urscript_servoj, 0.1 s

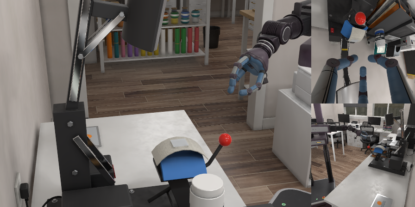R joints -80 50 49 0 -31 -55, 176 739 418, 14 85 -51, -75 43 50, 29, tips 0 -23 147, 19 11 146, -19 11 146. Torso joints 804. Camera -298 1859 872, 52 -76 -39, -83 -56 -1
servoj([-1.4017, 0.050, 0.049, 0.0027, -0.5393, -0.9519])
rq_move(203)
set_thumb([0.000, -0.023, 0.147])
set_index([0.019, 0.011, 0.146])
set_middle([-0.019, 0.011, 0.146])
set_torso([0.804])

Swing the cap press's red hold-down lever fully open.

servoj([-1.4007, 0.050, 0.049, 0.0038, -0.5425, -0.9533])
set_torso([0.776])
